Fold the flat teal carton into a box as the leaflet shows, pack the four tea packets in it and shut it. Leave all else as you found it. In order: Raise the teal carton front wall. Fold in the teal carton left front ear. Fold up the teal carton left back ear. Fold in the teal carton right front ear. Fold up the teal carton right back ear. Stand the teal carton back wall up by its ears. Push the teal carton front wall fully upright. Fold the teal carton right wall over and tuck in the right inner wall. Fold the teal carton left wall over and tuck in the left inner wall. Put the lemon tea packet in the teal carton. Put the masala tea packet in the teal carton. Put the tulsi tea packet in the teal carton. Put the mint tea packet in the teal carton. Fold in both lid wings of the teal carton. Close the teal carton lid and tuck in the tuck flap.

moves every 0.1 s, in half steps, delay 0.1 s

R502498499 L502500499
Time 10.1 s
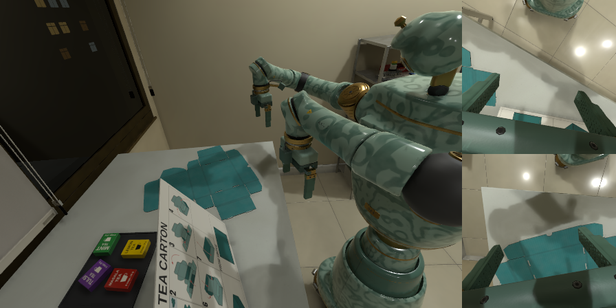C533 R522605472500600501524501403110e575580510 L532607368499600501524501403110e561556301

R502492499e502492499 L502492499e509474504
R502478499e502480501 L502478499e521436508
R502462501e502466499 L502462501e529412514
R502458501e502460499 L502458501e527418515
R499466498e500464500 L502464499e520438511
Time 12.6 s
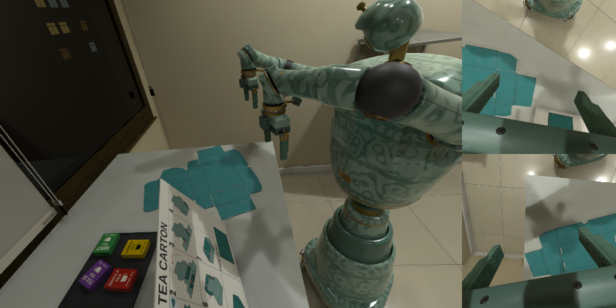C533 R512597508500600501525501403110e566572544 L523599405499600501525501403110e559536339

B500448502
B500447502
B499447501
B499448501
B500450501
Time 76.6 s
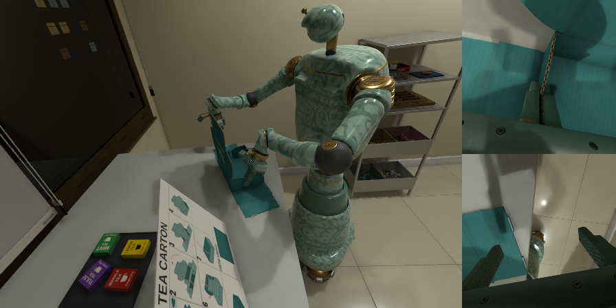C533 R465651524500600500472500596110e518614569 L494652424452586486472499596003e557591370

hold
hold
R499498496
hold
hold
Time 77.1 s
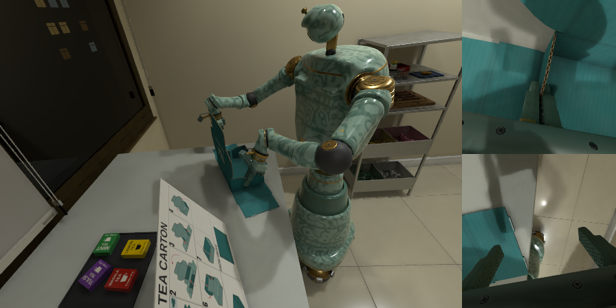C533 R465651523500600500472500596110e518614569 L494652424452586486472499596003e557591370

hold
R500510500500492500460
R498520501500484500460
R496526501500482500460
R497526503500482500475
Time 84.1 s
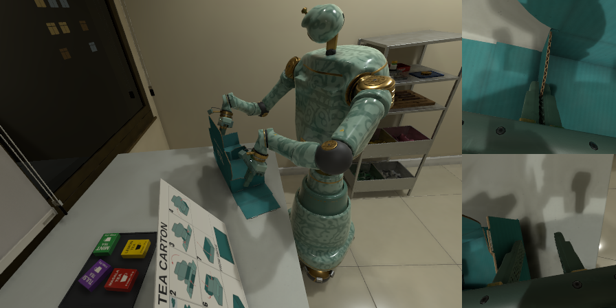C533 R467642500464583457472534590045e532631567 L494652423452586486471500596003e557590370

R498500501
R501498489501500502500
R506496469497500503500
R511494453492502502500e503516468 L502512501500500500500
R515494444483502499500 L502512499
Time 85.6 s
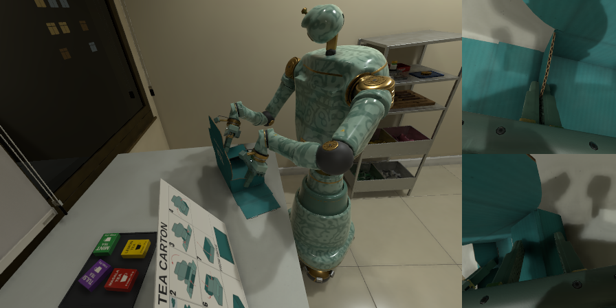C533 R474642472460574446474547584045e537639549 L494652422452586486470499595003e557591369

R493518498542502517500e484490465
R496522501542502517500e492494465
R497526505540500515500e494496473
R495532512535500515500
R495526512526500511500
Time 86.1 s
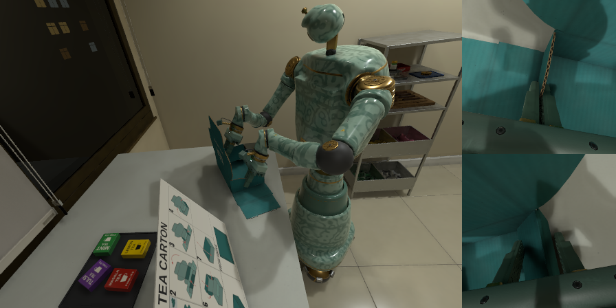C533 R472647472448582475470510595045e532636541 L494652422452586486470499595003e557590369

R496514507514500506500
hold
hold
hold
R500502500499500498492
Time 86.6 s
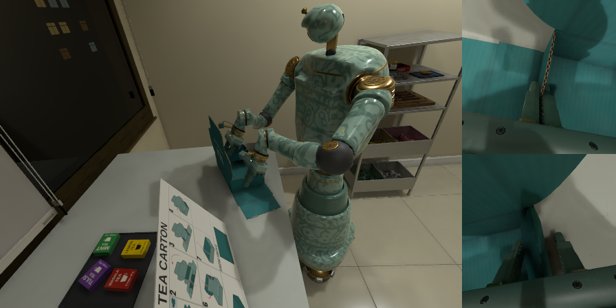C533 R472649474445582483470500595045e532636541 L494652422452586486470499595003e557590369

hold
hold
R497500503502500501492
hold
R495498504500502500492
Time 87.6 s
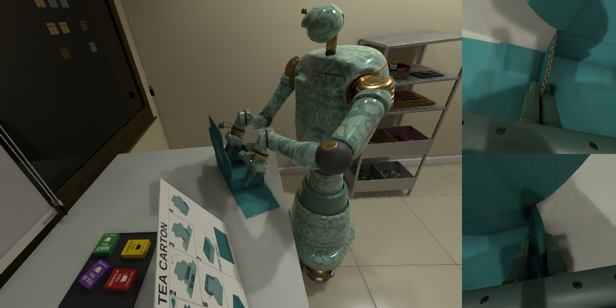C533 R472649474445582483470500596018e532636541 L494652423452587485470499595003e557590370

hold
R498500501
R496502501500500500493
R497502503
hold
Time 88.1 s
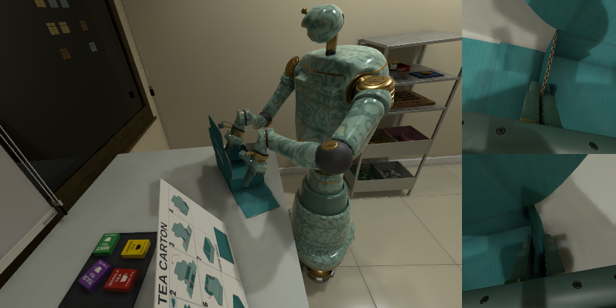C533 R472649474445582482470501595016e532636541 L494652423452587485470500595003e557590370

hold
R496500501502500499493
hold
hold
hold
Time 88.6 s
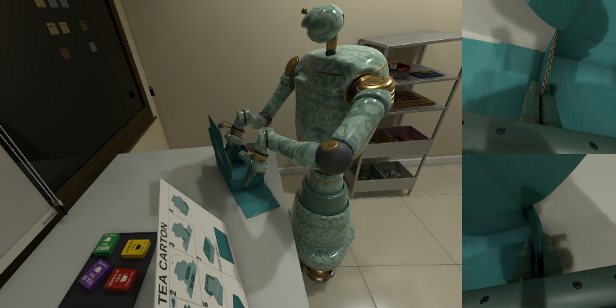C533 R472649474446582483470500595012e532636541 L494652423452587485470499595003e557590370

R500500500500500500495
hold
hold
R499500498500500500492
hold
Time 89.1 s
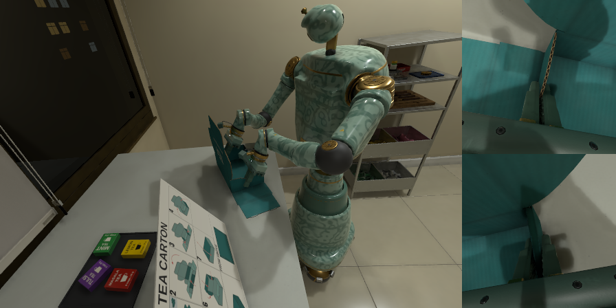C533 R471649475446582483470500595010e532636541 L494652423452587485470500595003e557590370

hold
hold
hold
hold
R499500498498502501500
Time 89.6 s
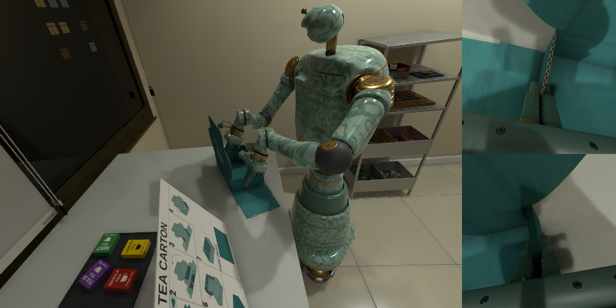C533 R471649475446582483469499595009e532636541 L494652423452587485470500595003e557590370

hold
hold
hold
R499502498500502500508
R496506499502500501500
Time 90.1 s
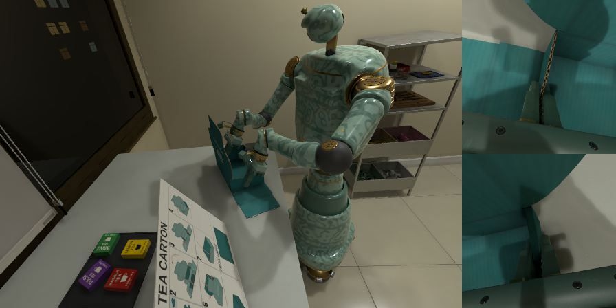C533 R471650475446582483470499595009e532636541 L494652423452587485470500595003e557590370

R492512502507500502508
R492520502509500504500
R493526504509502504500
R493528504509502504508
R495530506511502503500 L501512498
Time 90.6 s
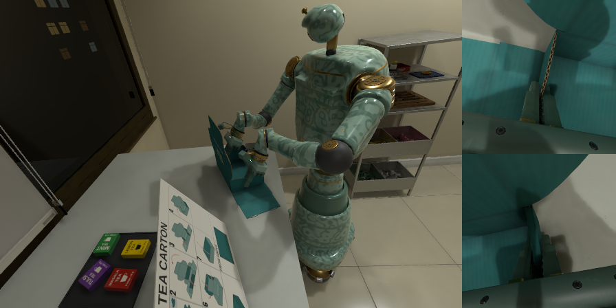C533 R471651475444582485469496595010e531635541 L494652423452587485470500595003e557590370

R495528504509502504508
hold
R495524504503502503508
hold
R492520502503500503510
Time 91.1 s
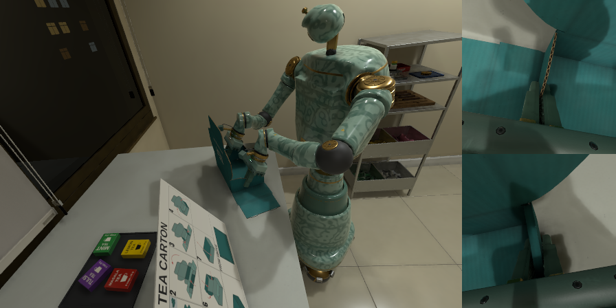C533 R471652475445583488469493595012e531635540 L494652423452587485470500595003e557590370

R492520502504500505507
R492516502
R492518502
R492522502
R492524502
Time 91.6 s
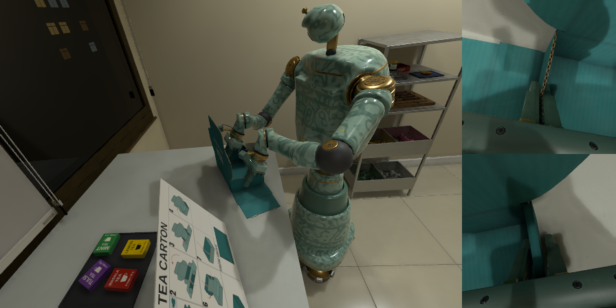C533 R471653475446583489469492595019e531635540 L494652423452587485470500595003e557590370

hold
R494514500493502506500
R493498498485502504500
R493492496483502505500
hold
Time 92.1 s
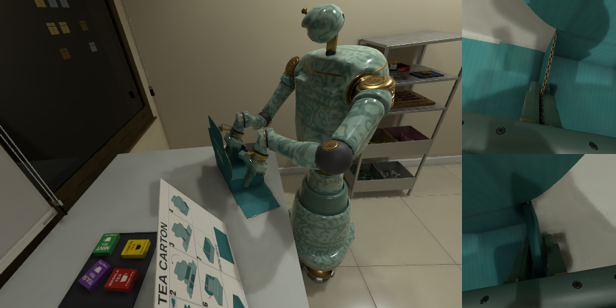C533 R471652475447584485469498595019e531636540 L494652423452587485470500595003e557590370

R496500499495500506500
hold
R498502501499500502488 L501512498500500500540
R499502502 L501512498500500500540
L499506498498500501531
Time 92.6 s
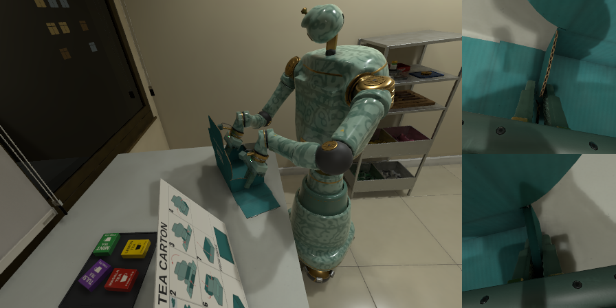C533 R471652474446582483470500595009e532636542 L494653423453587485470500595029e557591370

hold
L500500500500502500500
L507476502501500498500
L519440507502500493500
L526414505504498491500
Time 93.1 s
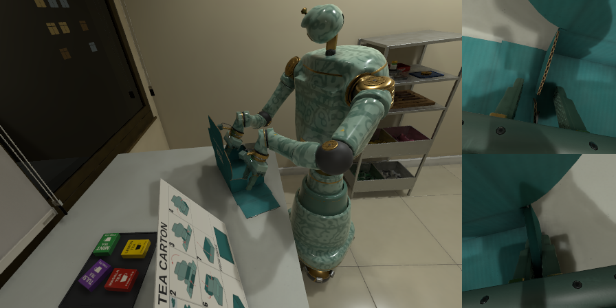C533 R471652474446582483470500595009e532636542 L495650423454587485470500595045e557590369

L530412495505498488500
L530436466505498488500
L528468431503500489500
L526492409503500489500
L524504403504500486500
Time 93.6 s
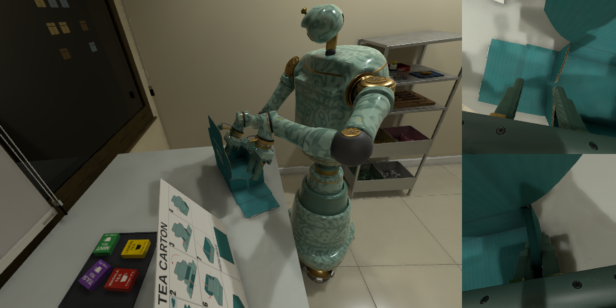C533 R471652475446582483470500595009e532636542 L503635413462592488469500595045e563578362

L523516406507500479500
L517528410510500470500
L516536410512500463500
L514538413512500461500
L513550423511500468500
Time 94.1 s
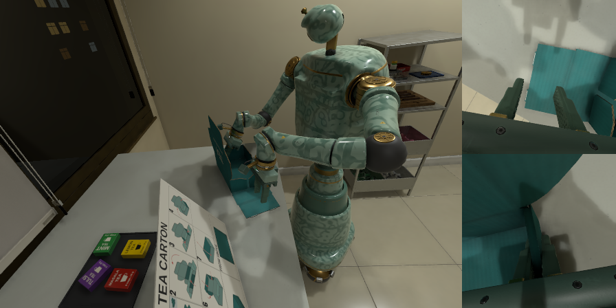C533 R471652475446582483470500595009e532636542 L507641389486599496470500595045e577579354

L512566442508500477500
L508558464502500487500
L504528486
hold
hold
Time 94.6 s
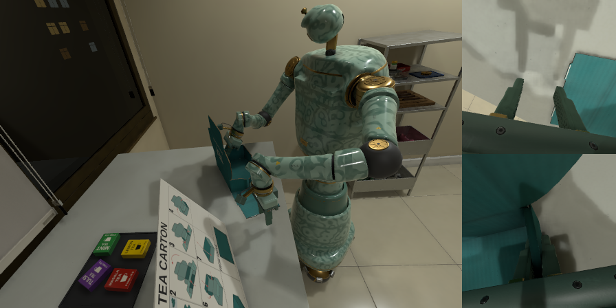C533 R471652475446582483470500595009e532636542 L509652378501600500470500595045e576583355

L500500500
hold
L500502500500502500500
L497512497500516500500
L494520495500528500500
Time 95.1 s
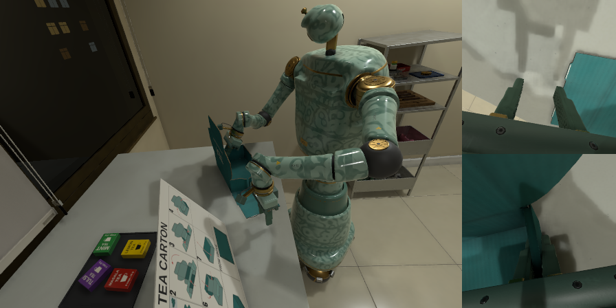C533 R471652475446582483470500595009e532636542 L509653378500600500471500596045e576583355

L495520497500522500500
L498516501
L501514502
L499512504
L496508514
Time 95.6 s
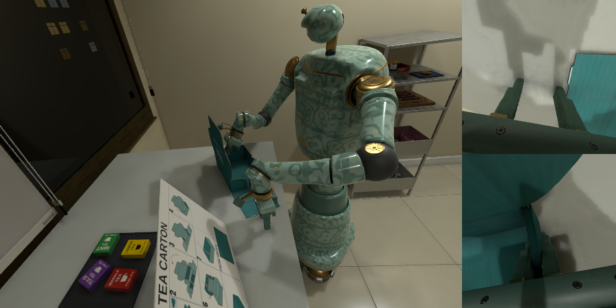C533 R471652475445582483470500595009e532636542 L508657377501600500483500599045e575586356

L493506521501500502500
L493500521501500504500
L494494514499500511500
L496492507493500533500
L498490509492498550500
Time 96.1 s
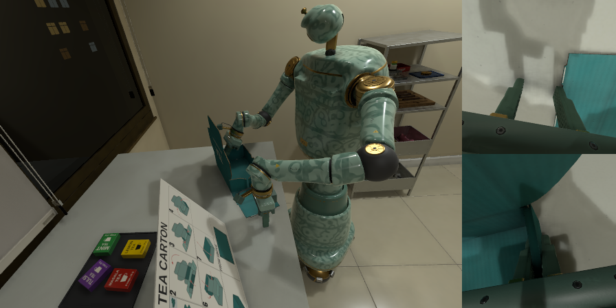C533 R470652475445582483470500595009e532636543 L507657380494600498483501599044e576586356

L503488512491488548500
L504486515494474537500
L507490517504456522500
L507492517517450510500
L501494518535474498500
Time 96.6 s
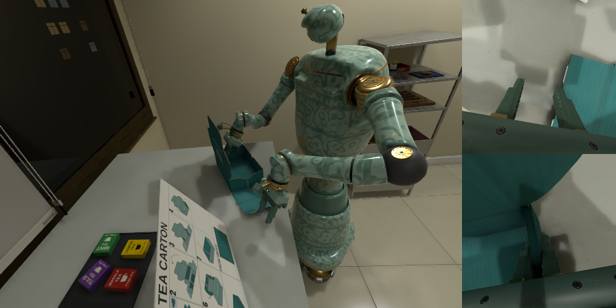C533 R470652475445582483469499595009e531635543 L508654381465593488461497592044e588588351

L493492521547504489500
L486484523542526471500
L479472529531536462500e429486521
L475460545516530468500e420478525
L476456559502518479500
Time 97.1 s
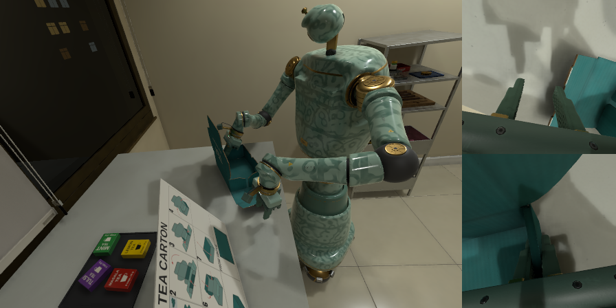C533 R470652476445582484471499596010e532635543 L506650385487598517467479592043e583585352

L478470567487506485500
R503502495498498501500 L479484562478502490500
L485508548477500492500
L492532523479500493500
L504552491486500496500
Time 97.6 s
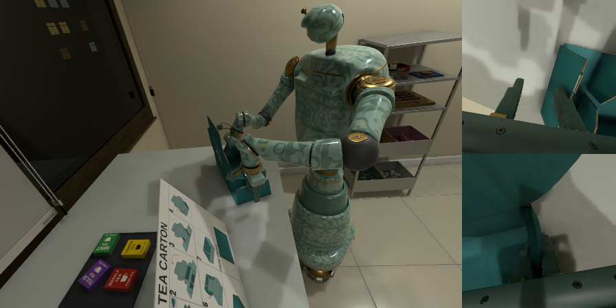C533 R470652475445582484470499595009e532636542 L502645398498600507470493595045e566581360

L511556472493500498500
L512544476
L504526493
L501516502
L501514502
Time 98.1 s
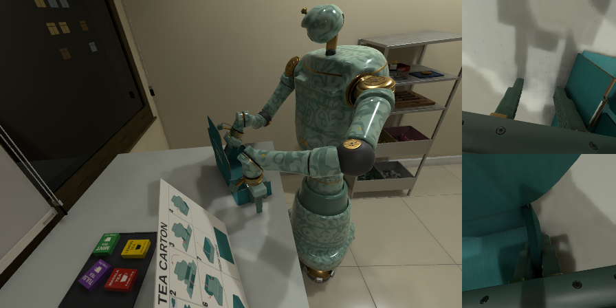C533 R470652475446582483470500595009e532636542 L503656395500600500470500595044e565586361

hold
hold
L497504511
L493504519
L493504519
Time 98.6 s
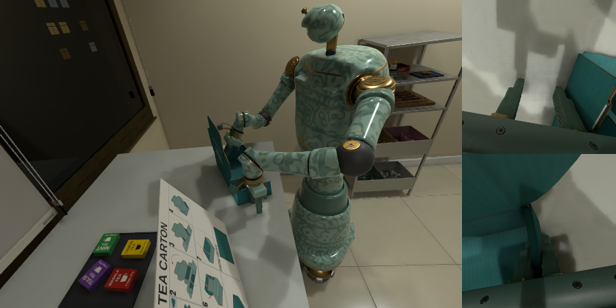C533 R470652475445582483470499595009e532635542 L503657396500600500470500595043e565586362

hold
L495498512502500499500
L495490512507500502500
L494474516518500513500
L494460523529498527500
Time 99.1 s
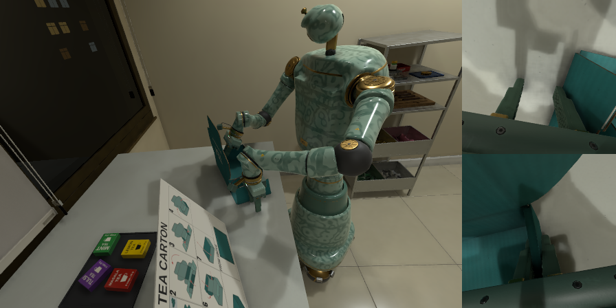C533 R470652475445582484470499595009e532636543 L502656397499600502470497595043e564586362

L492456529528496538500
L490456536521494544500
L486460546511492545500
L484464553503490541500
L480470560499490534500
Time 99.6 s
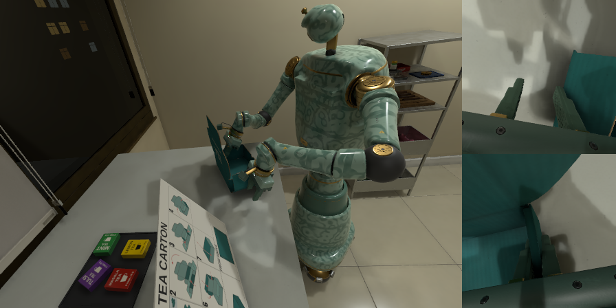C533 R470652475445582484470499595009e531635543 L500645404465592517471472591044e578587354

L481476557497492524500
L488484537
L496494509499500504500
L507506475
L517516451505500503500
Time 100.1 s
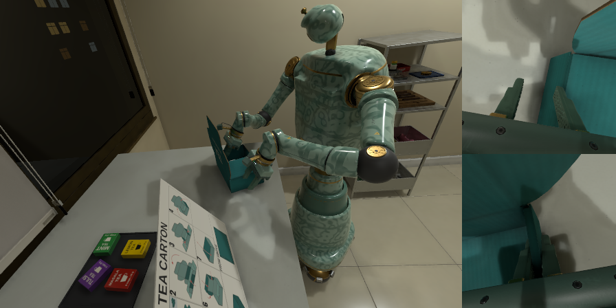C533 R470652475446582483469500595009e531635543 L497641413451586514471469591045e576588356

L520522438
L516520439503500503500
L499496452502498506500
L484472467498496509500
L485474484
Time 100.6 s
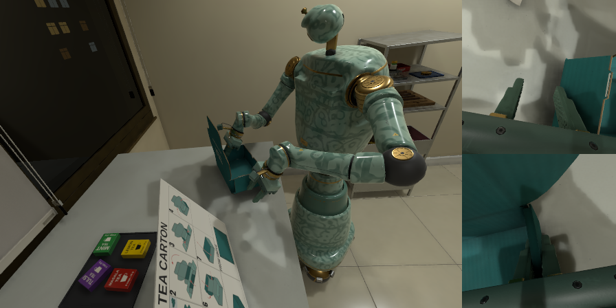C533 R470652475446582483469499595009e532636543 L499643399448584516471466590045e588588351

hold
L500498500
hold
hold
hold
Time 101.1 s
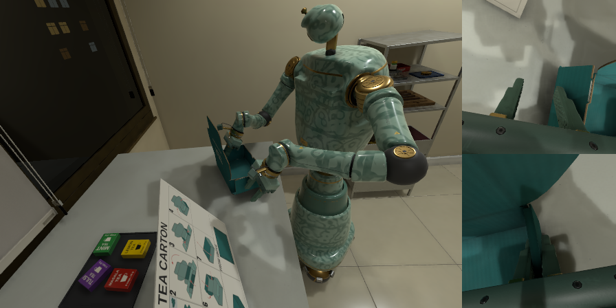C533 R470652475446582483469499595009e532636542 L498641398447583514471466590045e588587351

hold
L502500501
hold
hold
hold
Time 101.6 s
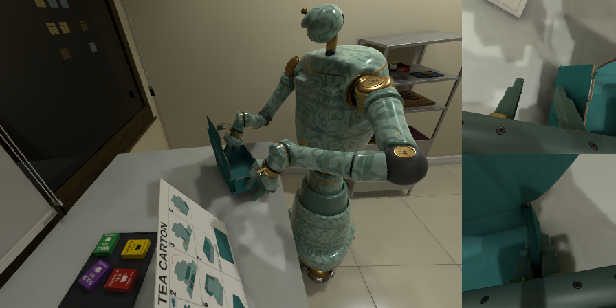C533 R470652475446582483469499595009e532635542 L498641398447583514471466590045e588587351

L493498521501500504500
L485494542504498505500
L482492553510498507500e476506509
L481492556517498510500
L481496556522498512500
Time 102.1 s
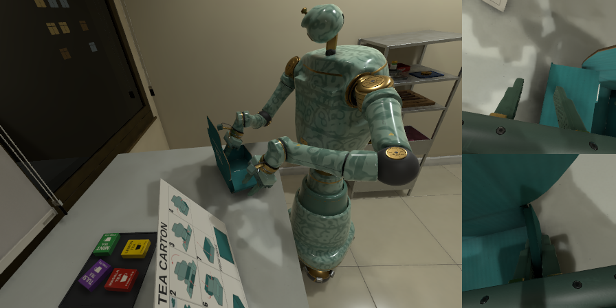C533 R470652475445582483470499595009e532635542 L495640406443580518472460587045e585588352

L483502555522498512500
L483508555520498511500
L483512557515500508500
L484512553507500504500
L485510548500500500500
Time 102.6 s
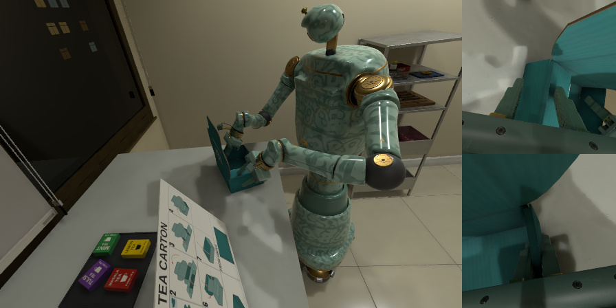C533 R470652475445582483470499595009e532635542 L490640420435570530475443579045e581594355

L486508529484500494500
L486506510466500491500
L487506500457500489500
L491512496457500489500
L494518495457500489500
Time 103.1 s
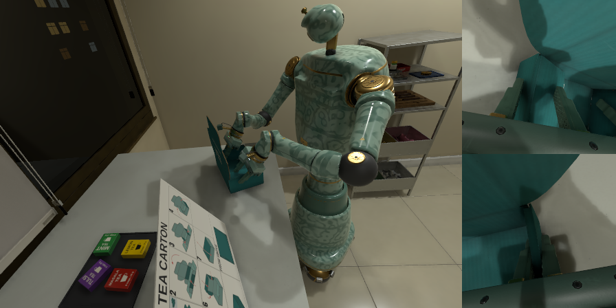C533 R470652475445582484470499596009e532635542 L487642425439578513472464589045e569595362

L500522494457498489500
L504526491458500491500
L504528486462500492500
L505520488477500494500
L503508495
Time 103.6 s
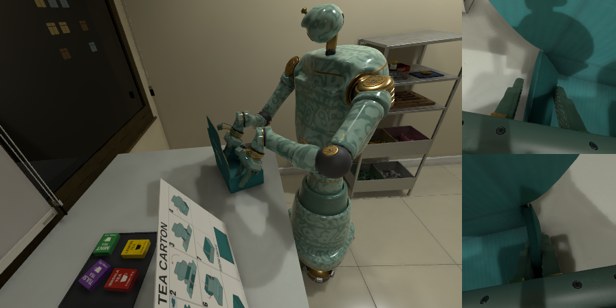C533 R470652475445582483470499595009e532635542 L488648423445582484470499595045e558595371

hold
hold
L500500500500500500492
hold
L499500498498500501492
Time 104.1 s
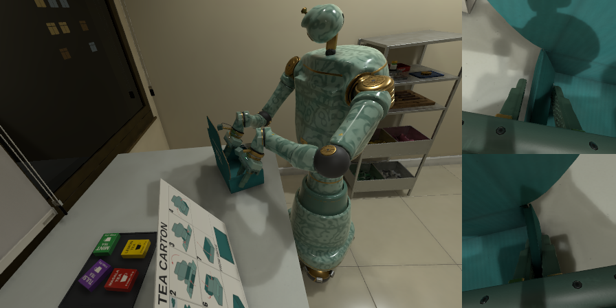C533 R471652475445582483470500595009e532635542 L488649423446582483470500595037e557595371

hold
L501498496500498500492
hold
L499500498500500500492
L499500498498500501500
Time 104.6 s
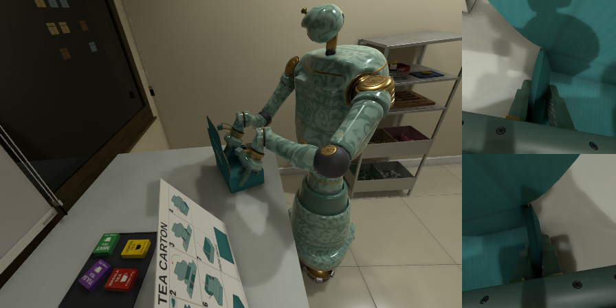C533 R471652474446582483470500595009e532635542 L488649423446582483470499595024e557595371

L499500498498500501492
L497500497
L497500497498502501500
hold
L499500498500500500493
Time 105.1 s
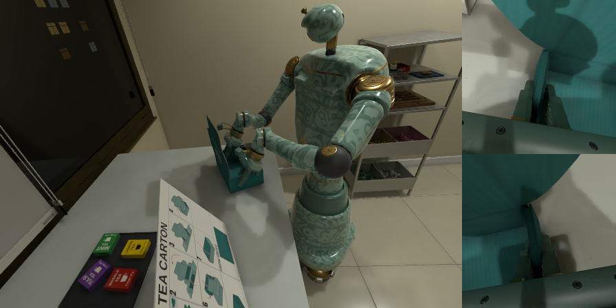C533 R470652475445582483470500596009e532635542 L487649422445582484471500596017e557595371

hold
hold
L498500501498500501493
hold
hold
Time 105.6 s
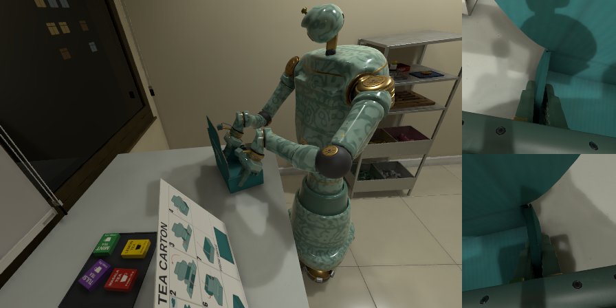C533 R470652475445582483471500596009e532635542 L487649422445582484471500596013e558595371

hold
L499500502500500500495
hold
L501500502498500499492
hold
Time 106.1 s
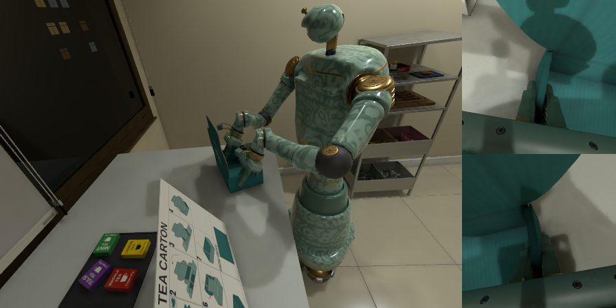C533 R470652475445582484471500596009e532635542 L487649422445582484471499596010e558595371

L499502502500498500496
L499502502500498500500
hold
hold
L499500504
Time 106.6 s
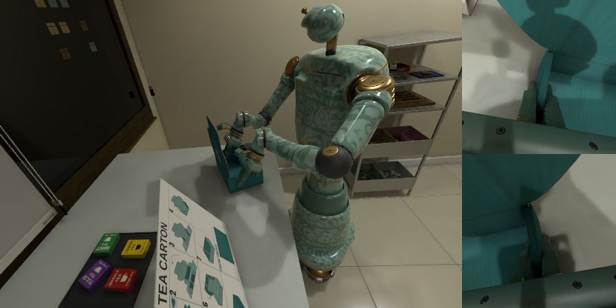C533 R470652475445582484471500596009e532635542 L487649422445582484471500596009e558595371

hold
hold
hold
hold
L499500504500500500497
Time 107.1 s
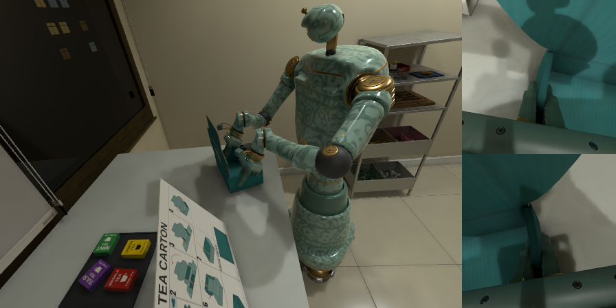C533 R470652475445582484471500596009e532635542 L487649422445582483471500596008e558595371

L499502502
L498506501496500499500
L499512498491500496500
L499518498491500496500
L501524496489500497508
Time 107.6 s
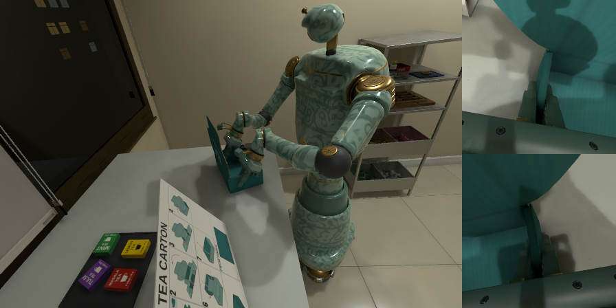C533 R470652475445582484471499596009e532635542 L487649421445582483472502596009e557595371

L501530496486498496500
L501534496486498496508
L501532496493498496508
L501528496495498497508
hold
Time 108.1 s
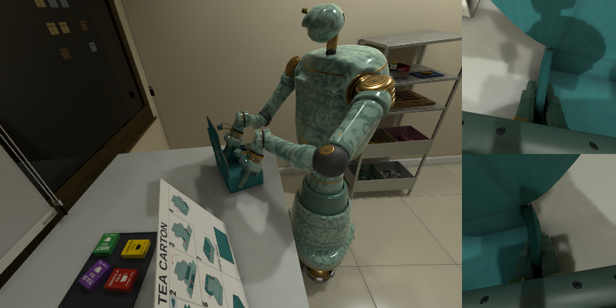C533 R470652475445582484471499596009e531635542 L488651421447582479472506596013e556595372

L499522496494500500508
hold
hold
R501502498498498501510 L499520496497500503510
L499520496497498503506
